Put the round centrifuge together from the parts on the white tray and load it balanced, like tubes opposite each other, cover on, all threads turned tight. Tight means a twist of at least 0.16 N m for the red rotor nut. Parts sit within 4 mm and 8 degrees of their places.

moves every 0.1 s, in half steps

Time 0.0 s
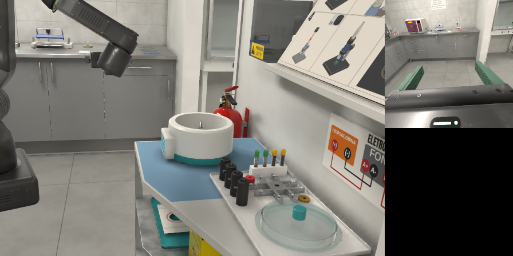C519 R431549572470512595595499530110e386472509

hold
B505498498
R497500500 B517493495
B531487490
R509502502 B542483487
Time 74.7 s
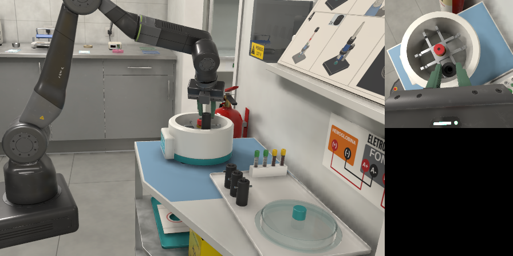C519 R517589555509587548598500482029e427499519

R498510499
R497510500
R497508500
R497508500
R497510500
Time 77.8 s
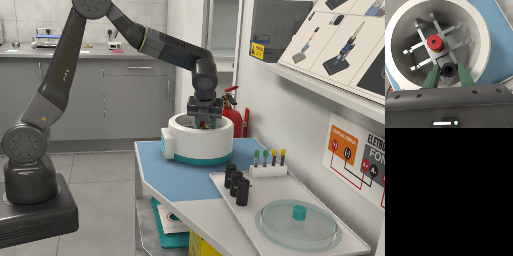C519 R517603555509587548598500482038e433502521

R500470494495496496500
R503446484490492494500
R510446467481488489500
R518464449473484485500
R520478443471482485500
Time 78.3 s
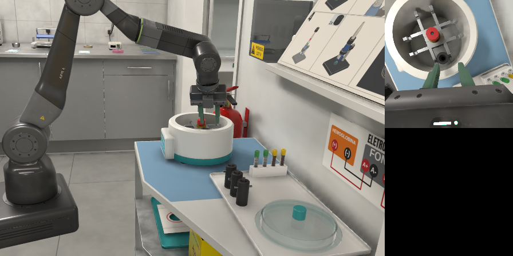C519 R520592547513593534599489494038e428500520

R521488442469482487503
R520494443468482488500
R519498445468480488505
R517502446468480488500
R516504448468480491507
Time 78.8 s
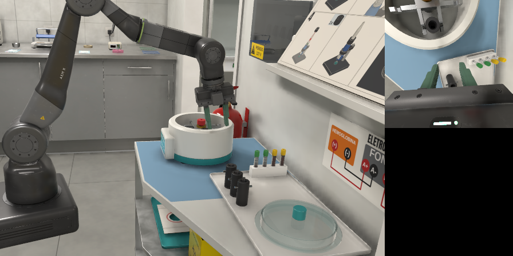C519 R526592532519598509597480517045e429500520

R516504451467480493500
R518506449467478493500
R518508449468478494500
R516510448469480497500
R516514448467480498500
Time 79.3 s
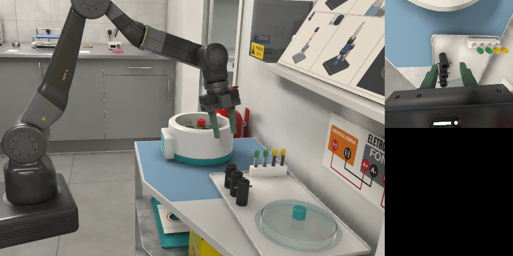C519 R531594518524596484590485541045e432501521

R517518446466480497500
R517526446466480497500
R516532451469482499500
R510540464473486501500
R505544478482488500500
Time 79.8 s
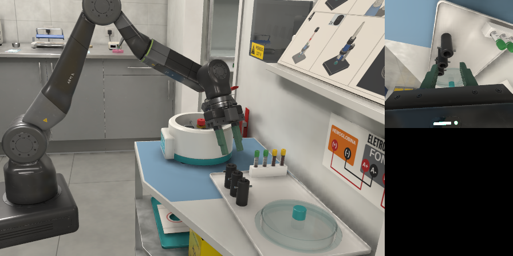C519 R535604506528588462581499558045e439505522

R501528493
R497508497
R497498500498500499500
hold
hold
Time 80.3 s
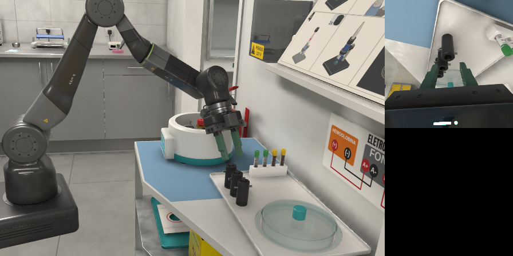C519 R535606505529587461580500560045e441506522

hold
hold
R498498499
hold
R498498499
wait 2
R497514500500502500500
R496530499500504500500
R498534499
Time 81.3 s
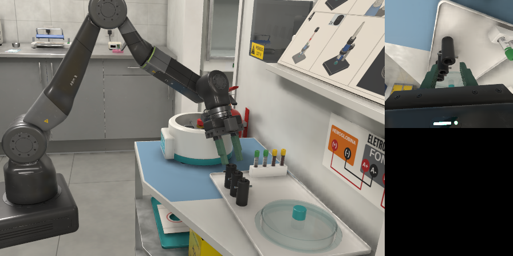C519 R535610505529587460581500558045e443508523

R497526500
R496512499
R497502500
hold
R499498502500500500476
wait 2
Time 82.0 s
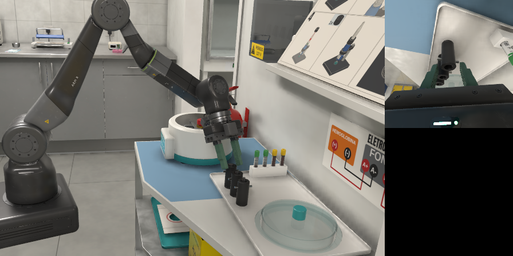C519 R535613505528587460581500558045e444509523

hold
hold
hold
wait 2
R498474499
R497446500
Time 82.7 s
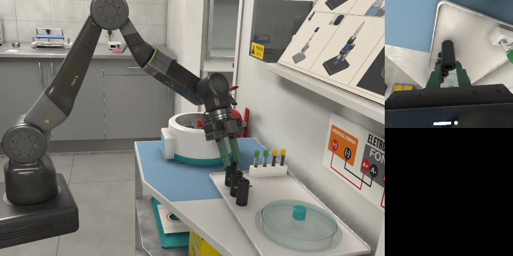C519 R536610505528587460581500558029e444508523

R492428509500492500500
R487422521500480500500
R476420540500468500500
R466424558500456500500
R458432570500448500500
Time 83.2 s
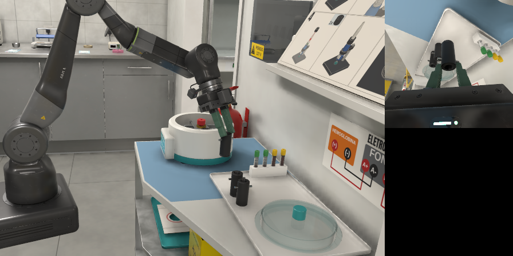C519 R530589515539587470562500579029e428500521

R455442577500444500500
R454450581502442501500
R451456584502438501500
R448464585500436500500
R447468586500436500500
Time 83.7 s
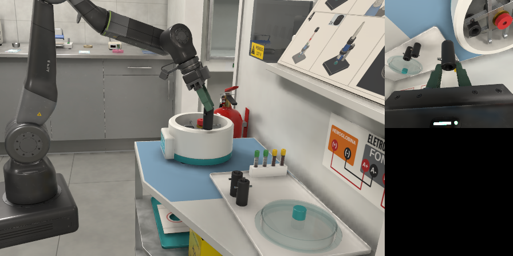C519 R517577538549587495509501600029e408493518

R446476591502436501500
R444484592502438501500
R442496592502438501500
R443508588502442501500
R454528569502452501500
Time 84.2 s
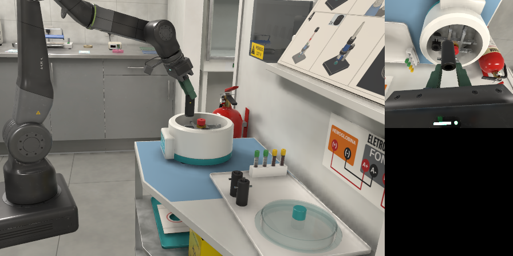C519 R502576562544587522455500589029e397491516

R467544548502466501500
R483548525502480501500
R493542508
R499524502500498500500
hold
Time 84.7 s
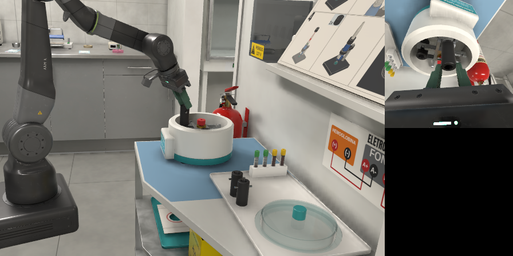C519 R499586567540587528443500582029e400492518

hold
hold
R498502499
R498506499
R498508499
R498510499
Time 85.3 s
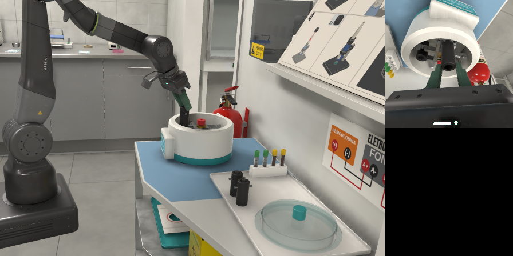C519 R499587567540587528443500582029e401492518

R498510499
R498510499
R498510499
R498510499
R497510500
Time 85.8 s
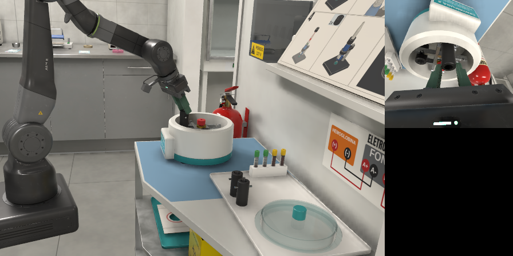C519 R499591567540587528443500582029e402492519

R497510500
R498510499
R500510500
R500510500
R498510499
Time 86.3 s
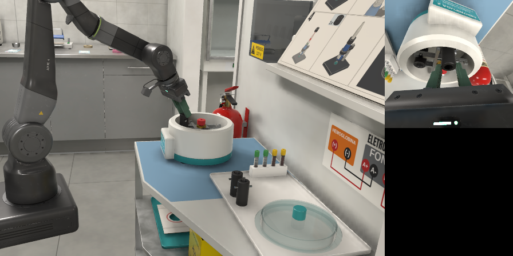C519 R499594567540587528443500582029e404493520

R498510499
R498510499
R498510499
R498510499
R498510499
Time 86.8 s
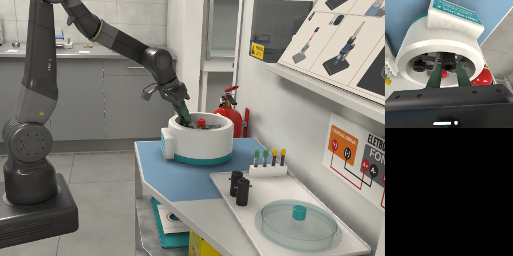C519 R499597567540587528443500582029e405493521

R500510500
R500510500
R498510499
R498510499
R497510500
